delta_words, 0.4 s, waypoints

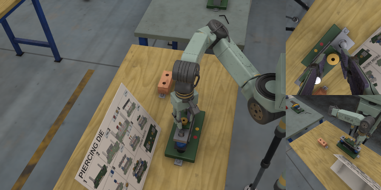R 82 870 672, 1 100 -1, -91 0 -42, 37. Base. Camera 1048, -6 73 68, 100 8 0

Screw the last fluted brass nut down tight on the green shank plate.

R up 1 away 1 ccw 53 B500500500
